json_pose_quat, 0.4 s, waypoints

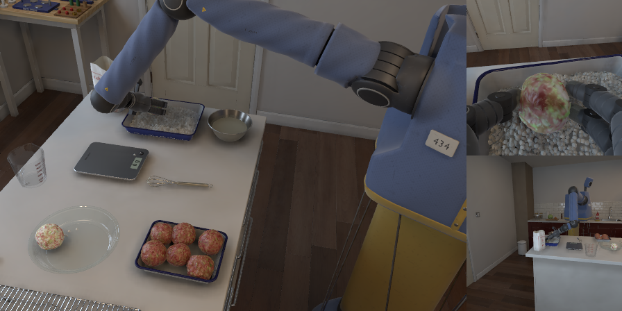R 16 -1077 964, -81 -14 -56, -17 99 0, 51, tips 0 -37 177, 15 35 178, -15 38 178. Base. Camera 1088 -60 1890, -67 -40 -62, -55 83 6
{"arm": {"position": [0.016, -1.077, 0.964], "rotation": [0.466, 0.076, -0.881, 0.039], "gripper": 0.051, "thumb": [0.000, -0.037, 0.177], "index": [0.015, 0.035, 0.178], "middle": [-0.015, 0.038, 0.178]}, "base": [0.000, 0.000, 0.000]}

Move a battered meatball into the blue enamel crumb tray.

{"arm": {"position": [0.016, -1.068, 0.946], "rotation": [0.393, 0.070, -0.916, 0.031], "gripper": 0.037, "thumb": [0.000, -0.032, 0.176], "index": [0.015, 0.033, 0.178], "middle": [-0.015, 0.034, 0.178]}}
